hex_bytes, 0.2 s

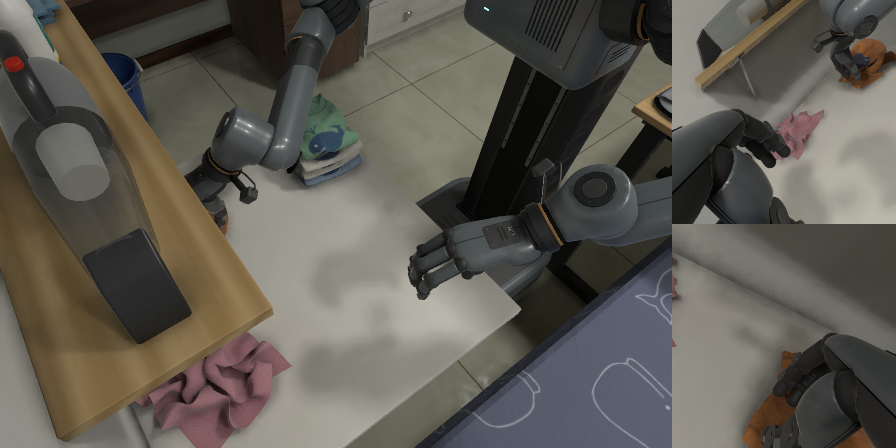R -242 710 493, 1 100 -1, -98 0 -19, 29, tips 17 24 124, 26 69 125, 6 70 125, -15 70 121. L 157 595 333, -29 96 -4, 94 29 18, 70, tips 17 -4 124, 28 -90 125, 6 -90 125, -17 -91 121. Base. Camera 1496, 0 82 57, 100 0 0

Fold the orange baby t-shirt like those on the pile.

80A80B868800800800B288008008008008008008008008008008008007D4818806814802800466800800800800800800800800800800800800800800800
